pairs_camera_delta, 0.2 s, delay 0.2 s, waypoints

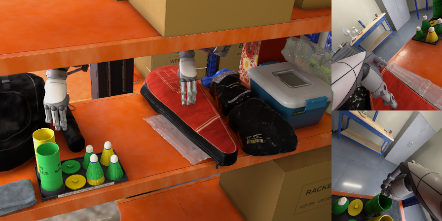R -334 48 1335, -5 87 49, 4 49 -87, 0, tips 17 43 134, 26 56 136, 7 55 136, -11 43 71. L 71 -66 1699, -6 83 55, -15 -55 82, 104, tips 9 10 133, 25 -112 135, 6 -113 135, -11 -113 131. Base. Camera 1064, 5 -83 -55

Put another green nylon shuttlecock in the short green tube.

R: position x=+39 y=+7 z=+29 rotation rx=+0.2 ry=-0.4 rz=-0.1 grip=+20 thumb thumb_x=-2 thumb_y=-12 thumb_z=+0 index index_x=+0 index_y=+14 index_z=+0 middle middle_x=+0 middle_y=+15 middle_z=+0 ring ring_x=+0 ring_y=+0 ring_z=+0 | L: position x=-1 y=+0 z=+0 rotation rx=-0.2 ry=+0.4 rz=-0.2 thumb thumb_x=+0 thumb_y=+0 thumb_z=+0 middle middle_x=+0 middle_y=+0 middle_z=+0 ring ring_x=+0 ring_y=+0 ring_z=+0 | base forward=+0 left=+0 turn_left=+0.0
